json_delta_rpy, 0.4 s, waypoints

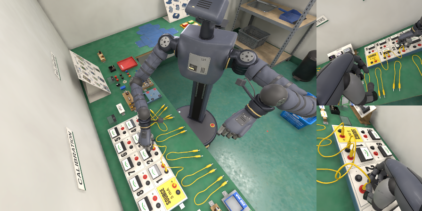R 593 -69 84, -6 23 -97, 97 23 0, 0, tips 18 38 107, 19 54 109, 7 43 74, -10 41 66, -22 39 60. L 469 246 373, -8 -19 -98, -93 38 0, 13, tips 17 -27 106, 17 -67 108, 7 -43 74, -10 -40 66, -21 -39 60. Base. Camera 837 203 975, -47 -36 -81, -50 86 -9

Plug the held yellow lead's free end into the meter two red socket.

{"right": {"position": {"x": -0.1, "y": 0.1, "z": -0.4}, "thumb": {"thumb_x": 0.0, "thumb_y": 3.0, "thumb_z": -2.0}, "index": {"index_x": 1.0, "index_y": -6.0, "index_z": -3.0}, "middle": {"middle_x": 0.1, "middle_y": 0.1, "middle_z": -4.6}, "ring": {"ring_x": 0.0, "ring_y": 0.0, "ring_z": -4.5}, "little": {"little_x": 1.1, "little_y": 0.0, "little_z": -3.3}}, "left": {"thumb": {"thumb_x": 0.0, "thumb_y": 0.9, "thumb_z": -0.3}, "index": {"index_x": -0.1, "index_y": -0.1, "index_z": 0.0}, "middle": {"middle_x": 0.0, "middle_y": 0.0, "middle_z": 0.1}, "ring": {"ring_x": -0.1, "ring_y": 0.1, "ring_z": -0.1}, "little": {"little_x": -0.3, "little_y": 0.1, "little_z": 0.0}}}
